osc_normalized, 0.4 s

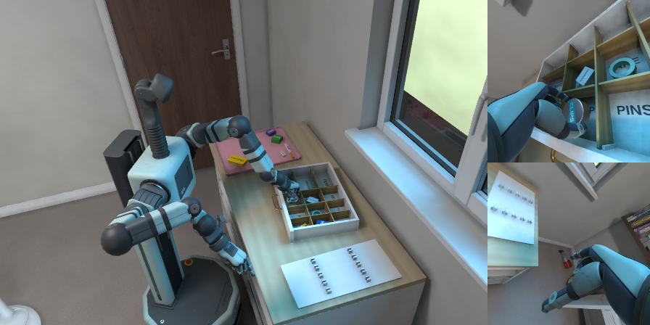R 441 -333 992, 1 0 -100, 97 -25 1, 61, tips 13 -11 103, 12 90 104, 5 37 62, -8 34 55. L 529 223 805, -1 -1 -100, -45 -89 1, 29, tips 13 -11 104, 13 -68 105, 6 -38 53, -8 -36 47. Base. Camera 742 -1071 2025, -25 76 -60, 96 25 -9

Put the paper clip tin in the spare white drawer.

[0.000, 0.000, 0.000, 0.000, 0.000, 0.000, -0.51, 0.000, 0.000, 0.000, 0.000, 0.000, 0.000, 0.000, 0.000, 0.000, 0.000, 0.000, 0.000, -0.004, 0.000, -0.188, 0.000, 0.000, 0.000, 0.66, 0.000, 0.000, 0.000, 0.000, 0.000, 0.000, 0.000, 0.000, 0.000, 0.000, 0.000, 0.000, 0.000, 0.000, 0.000]
